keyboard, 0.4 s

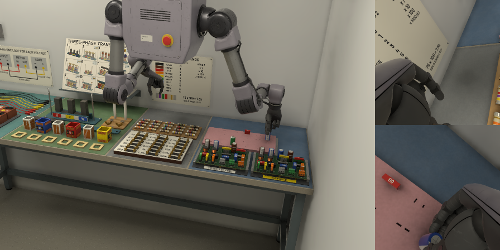R 439 812 1672, -13 85 -51, 20 53 82, 17, tips 16 23 126, 21 54 122, 5 56 122, -12 42 56, -28 40 51. L -154 690 1891, 0 100 -1, -83 -1 -56, 22, tips 15 -21 124, 23 -72 125, 5 -44 74, -11 -40 66, -27 -38 59. Base. Camera 844, 1 42 91, 100 -3 0

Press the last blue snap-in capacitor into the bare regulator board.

R> f1 w1 x15
